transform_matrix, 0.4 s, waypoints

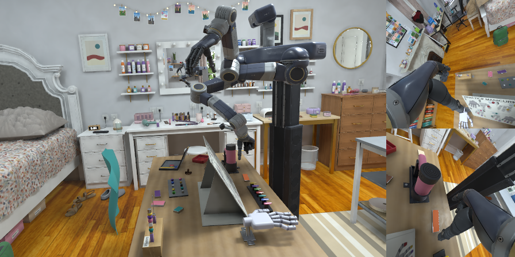R 216 4 139, 1 0 -100, -89 -45 -1, 69, tips 15 -11 123, 15 104 124, 7 44 74, -10 40 66, -22 40 59. L 569 169 602, 0 0 -100, -100 0 0, 96, tips 15 12 123, 21 -106 124, 4 -106 125, -13 -107 122, -28 -104 102. Base. Camera 1115 1052 595, -48 -85 -21, -87 50 -5
right matrix: 0.453 -0.891 0.008 0.216 -0.891 -0.453 -0.003 0.004 0.006 -0.005 -1.000 0.139; gripper: 0.069; thumb: 0.015 -0.011 0.123; index: 0.015 0.104 0.124; middle: 0.007 0.044 0.074; ring: -0.010 0.040 0.066; little: -0.022 0.040 0.059
left matrix: 0.000 -1.000 -0.002 0.569 -1.000 0.000 0.003 0.169 -0.003 0.002 -1.000 0.602; gripper: 0.096; thumb: 0.015 0.012 0.123; index: 0.021 -0.106 0.124; middle: 0.004 -0.106 0.125; ring: -0.013 -0.107 0.122; little: -0.028 -0.104 0.102
base: 0.000 0.000 0.000

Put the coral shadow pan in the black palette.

right matrix: 0.814 -0.581 -0.002 0.208 -0.581 -0.814 -0.006 0.016 0.002 0.006 -1.000 0.052; index: 0.015 0.103 0.124; middle: 0.007 0.044 0.073; little: -0.021 0.040 0.059
left matrix: 0.000 -1.000 -0.003 0.569 -1.000 0.000 0.003 0.169 -0.003 0.003 -1.000 0.602
